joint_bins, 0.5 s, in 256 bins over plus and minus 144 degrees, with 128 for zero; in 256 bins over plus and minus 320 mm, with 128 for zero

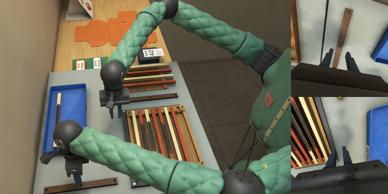R joints 117 27 -109 91 -68 83 -30, 824 -54 101, 1 0 -100, 100 -2 1, 19. L joints 108 27 -106 67 -73 89 36, 980 188 77, 0 0 -100, -2 -100 0, 40. Torso joints 449. Camera 865 814 966, -14 -73 -67, -98 18 0

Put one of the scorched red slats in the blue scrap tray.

131 128 129 141 129 125 141 44 128 128 128 128 128 128 128 92 127
